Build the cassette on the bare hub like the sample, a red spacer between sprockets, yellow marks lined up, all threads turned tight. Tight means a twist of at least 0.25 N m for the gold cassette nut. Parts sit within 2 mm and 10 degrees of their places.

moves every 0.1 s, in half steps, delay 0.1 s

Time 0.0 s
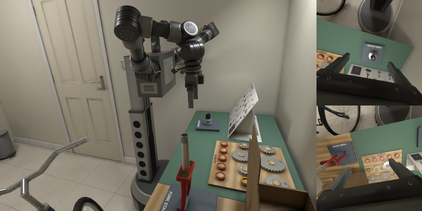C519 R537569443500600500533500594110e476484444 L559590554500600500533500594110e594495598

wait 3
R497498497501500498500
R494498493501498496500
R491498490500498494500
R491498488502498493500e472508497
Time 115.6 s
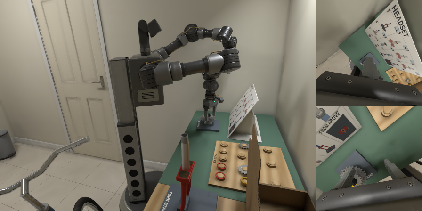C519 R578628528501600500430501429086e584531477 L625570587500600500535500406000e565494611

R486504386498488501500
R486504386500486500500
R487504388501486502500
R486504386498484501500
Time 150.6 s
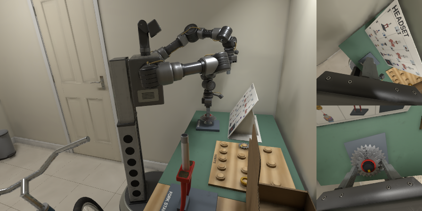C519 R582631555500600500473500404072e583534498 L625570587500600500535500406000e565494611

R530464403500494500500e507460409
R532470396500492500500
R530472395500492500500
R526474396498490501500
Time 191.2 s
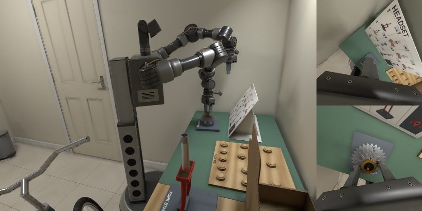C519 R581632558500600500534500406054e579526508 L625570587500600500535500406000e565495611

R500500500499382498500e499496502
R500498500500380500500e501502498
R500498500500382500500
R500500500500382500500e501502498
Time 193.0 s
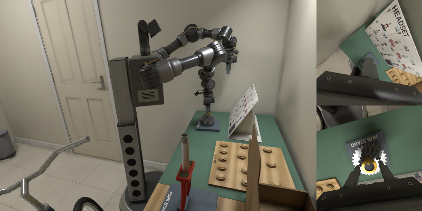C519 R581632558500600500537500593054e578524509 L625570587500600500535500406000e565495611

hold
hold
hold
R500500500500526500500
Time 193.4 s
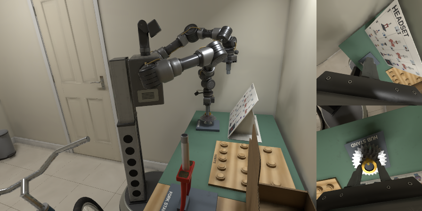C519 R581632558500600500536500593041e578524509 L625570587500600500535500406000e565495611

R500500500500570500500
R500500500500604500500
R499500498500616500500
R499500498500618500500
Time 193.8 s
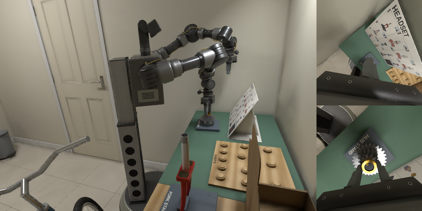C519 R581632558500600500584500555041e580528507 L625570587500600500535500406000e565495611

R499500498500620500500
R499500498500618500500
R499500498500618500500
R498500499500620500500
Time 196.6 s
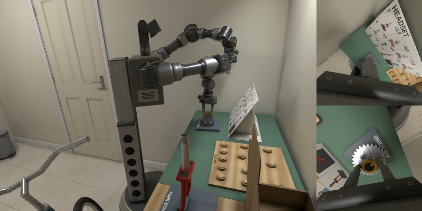C519 R581633558500600500423500564054e582538503 L625570587500600500535500406000e565495611

R500500500500492500500
R500500500500454500500
R500500500499412498500
R498498501500386500500e495468512
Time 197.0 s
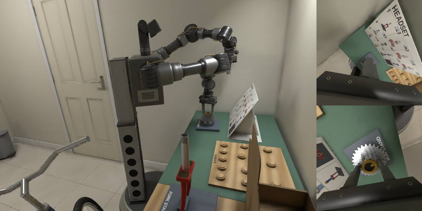C519 R581633558500600500412500547054e582538503 L625570587500600500535500406000e565495611

R498500501500380500500
R500498500500380500500
R500500500500382500500e493470512
R500498500500382500500
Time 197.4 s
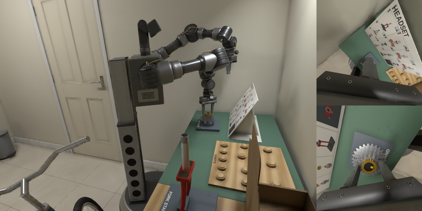C519 R581633558500600500410500456054e581530506 L625570587500600500535500406000e565495611

R500500500500382500500
R498500501500382500500
R500500500500382500500e495484505
R500500500500382500500e499496502
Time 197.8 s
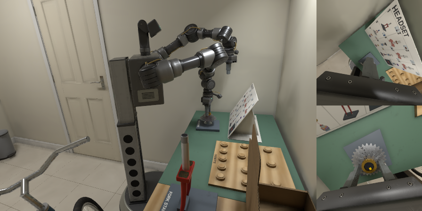C519 R581633558500600500473500404054e579526509 L625570587500600500535500406000e565495611

R500500500500382500500e500500500
R500498500500380500500e501502498
R500498500500380500500
R500500500500382500500e501502498
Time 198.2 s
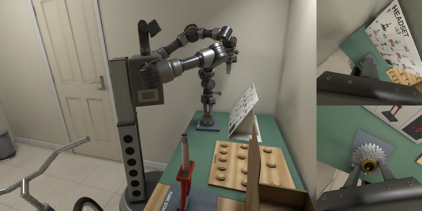C519 R581633558500600500554500416054e579525509 L625570587500600500535500406000e565495611

R500500500500382500500
R500500500500382500500e501504498
R500500500500384500500
R500500500500384500500e501502498
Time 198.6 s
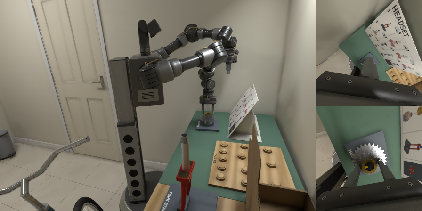C519 R581633558500600500598500482054e579525509 L625570587500600500535500406000e565495611

R500498500500382500500e503504495
R500500500500382500500e501504498
R500500500500380500500e501504498
R500500500500380500500
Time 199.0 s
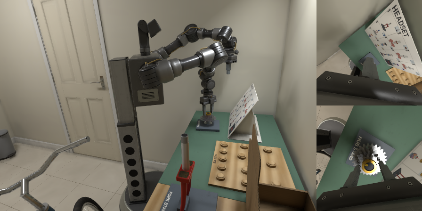C519 R581633558500600500585500553054e579526508 L625570587500600500535500406000e565495611

R500500500500388500500
R498500499500430500500
R498500499500470500500
hold
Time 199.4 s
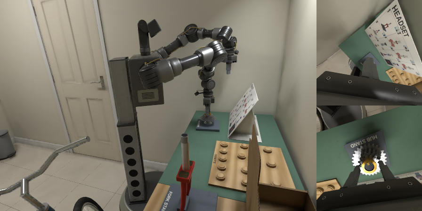C519 R581633558500600500537500593054e578523510 L625570587500600500535500406000e565495611

hold
hold
R500498500500502500476
hold
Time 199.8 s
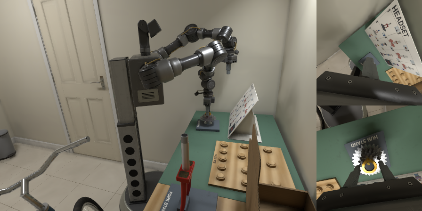C519 R581633558500600500537500593054e578523510 L625570587500600500535500406000e565495611

R500500500500500500500
hold
hold
hold
R500500500500524500500
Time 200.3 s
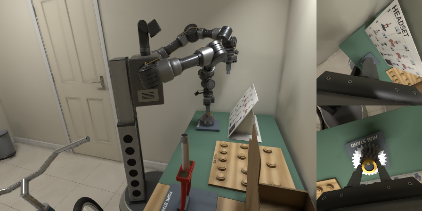C519 R581633558500600500537500593041e578523510 L625570587500600500535500406000e565495611

R500500500500570500500
R500500500500604500500
R499500498500616500500
R499500498500618500500
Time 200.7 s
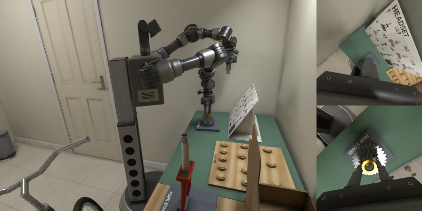C519 R581633558501600500584499555041e580528507 L625570587500600500535500406000e565495611

R499500498501620502500
R499500498501618502500
R499500498500618500500
R498500499500620500500
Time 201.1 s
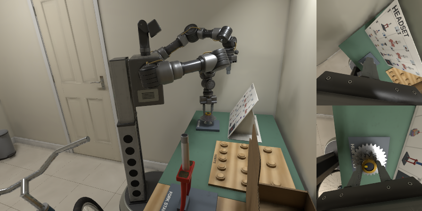C519 R581633558500600500599500484041e581533505 L625570587500600500535500406000e565495611

R498500499501618502500
R498500499501620502500e502518493
R498500499501618502500e500500500
R498500499500620500500
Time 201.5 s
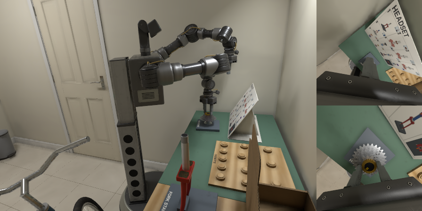C519 R582633558501600500546500411041e582538503 L625570587500600500535500406000e565495611

R498500499500620500500e501498498
R498500499501618502500
R498500499501616502500e501496498
R498500499502620499500e499498498
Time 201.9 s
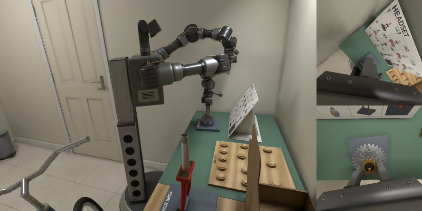C519 R582633558500600500474500403041e582539503 L625570587500600500535500406000e565495611

R498500501502618499500e499494498
R498500501502620499500
R498500501502618499500e500498500
R498500501502620499500e498500501
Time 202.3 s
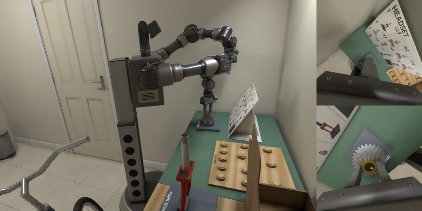C519 R581633558500600500406500465041e582539503 L625570587500600500535500406000e565495611

R498500501500618500500e500494500 Le501498502
R498500501500618500500e501502498
R498500501500620500500e502494499
R498500501500594500500e500494500
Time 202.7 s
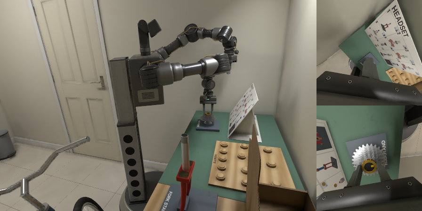C519 R581633558500600500411500545041e582538503 L625570587500600500535500406000e566494611

R500500500500550500500
hold
hold
hold
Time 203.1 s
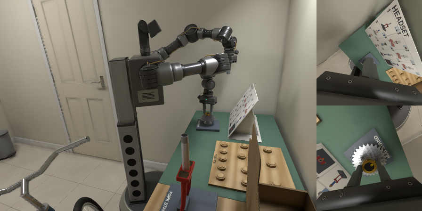C519 R581633558500600500423500564041e582538503 L625570587500600500535500406000e565495611

R500500500500500500513
hold
hold
hold
R498500501500492500500
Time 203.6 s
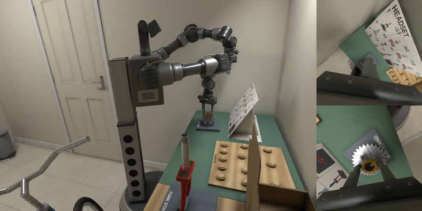C519 R581633558500600500423500564054e582538503 L625570587500600500535500406000e565495611

R498500501500454500500
R500500500500410500500
R500498500500386500500e495468512
R500500500500382500500
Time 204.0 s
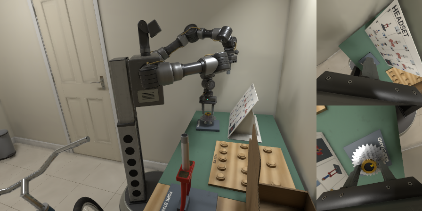C519 R581633558500600500407500537054e582536503 L625570587500600500535500406000e565495611

R500498500502382499500
R500500500500382500500e491468515
R500498500500382500500
R500500500500380500500
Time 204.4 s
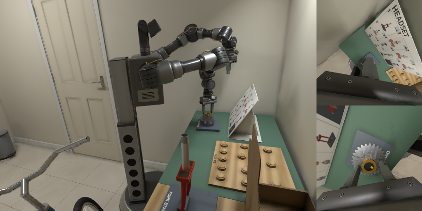C519 R581633558500600500415500447054e580528507 L625570587500600500535500406000e565495611

R498500501500380500500e496488507
R500500500502380499500
R500500500500382500500e500498500
R500498500500382500500
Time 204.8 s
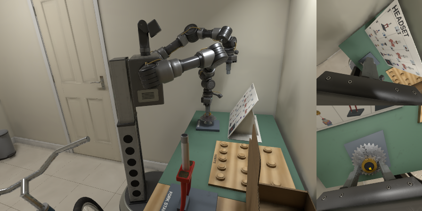C519 R581633558500600500483500402054e579526508 L625570587500600500535500406000e565495611

R498500501500382500500e501502498
R500500500500380500500
R500500500500382500500e500502500
R500498500500382500500e501504498
